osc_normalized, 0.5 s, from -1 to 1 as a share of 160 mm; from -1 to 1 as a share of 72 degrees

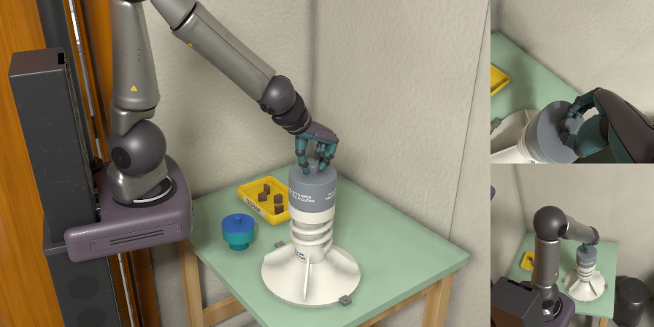R 441 -26 952, 0 0 -100, 96 28 0, 19, tips 17 28 124, 25 63 125, 7 62 125, -10 43 56, -22 42 51. Base. Camera -4 -1044 1577, 24 84 -48, 96 -29 -4

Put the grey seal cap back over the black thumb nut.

[-0.015, 0.004, -0.106, 0.000, 0.000, 0.000, 0.91, -0.008, 0.000, 0.004, 0.000, 0.000, 0.000, 0.000, 0.000, 0.000, 0.000, 0.000, 0.000, 0.000, 0.000, 0.000, 0.000, 0.000, 0.000]
